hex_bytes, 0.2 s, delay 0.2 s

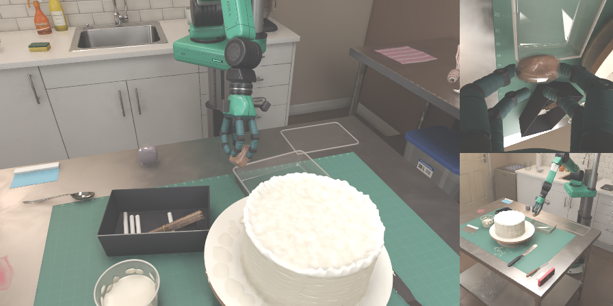R 18 523 757, -6 91 -42, 47 -34 -81, 49, tips 18 -31 146, 18 34 146, -18 17 144, -18 -17 144. Camera 638, 0 57 82, 100 0 0

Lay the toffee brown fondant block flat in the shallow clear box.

9399067C581777A64EBAB800800800800800800800800800800800800
